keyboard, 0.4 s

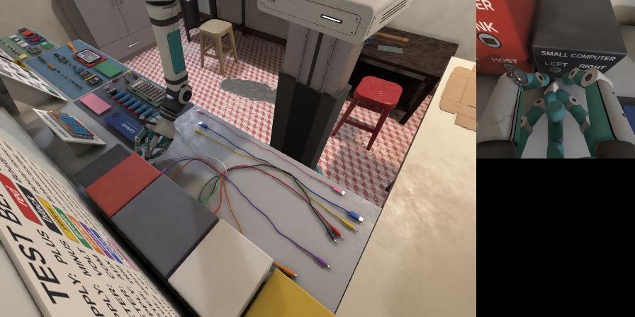R -342 628 492, -49 62 -61, -22 60 77, 23, tips 0 -29 146, 28 -9 147, 5 6 146, 12 -17 93, -8 1 146. Base. Camera 669, -2 80 60, 100 3 0

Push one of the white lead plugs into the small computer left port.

> d7 f5 w6 x1
